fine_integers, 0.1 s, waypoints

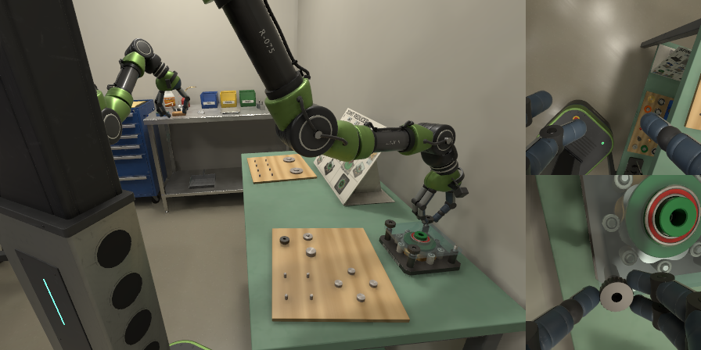R 447 -638 79, -5 9 -100, -50 86 10, 22, tips 0 -20 146, 12 19 147, -12 20 147. L 512 279 307, 18 3 -98, 66 -75 10, 57, tips 0 31 145, 12 -57 147, -12 -29 147. Base. Camera -345 -508 515, 82 40 -41, 42 -91 -3
44746,-63769,7896,8153,-30073,-1512,2228,0,-1959,14565,1152,1933,14721,-1151,2025,14694,51219,27946,30722,28905,11011,2734,5732,0,3101,14546,1151,-5743,14689,-1152,-2937,14692,0,0,0

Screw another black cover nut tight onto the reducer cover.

44763,-63762,7934,8150,-30073,-1511,685,0,-1759,14465,1151,1533,14621,-1152,1725,14594,51275,27973,30690,28928,10851,2666,5825,0,3123,14546,1151,-5793,14604,-1152,-2988,14684,2,-36,11
